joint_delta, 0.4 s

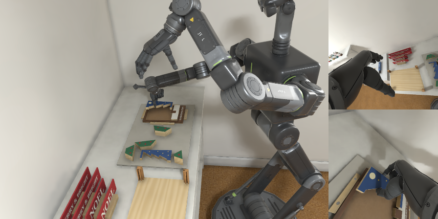R joints 38 46 -34 65 20 -101 110, 449 -555 64, -1 0 -100, -34 -94 0, 25, tips 15 19 124, 15 73 125, 6 45 63, -10 43 56, -22 42 51. L joints 114 19 -57 74 68 -112 46, 502 108 620, 0 0 -100, -100 0 0, 96, tips 15 12 123, 21 -106 124, 4 -106 125, -13 -107 122, -28 -104 102. Torso joints 386. Base. Camera 616 958 1040, -12 -82 -56, -98 20 -9

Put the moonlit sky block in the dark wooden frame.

R504487494470500510482485t501520496i502481496m500500500r500500500l500500500 L500500500501500500500500 B500500500
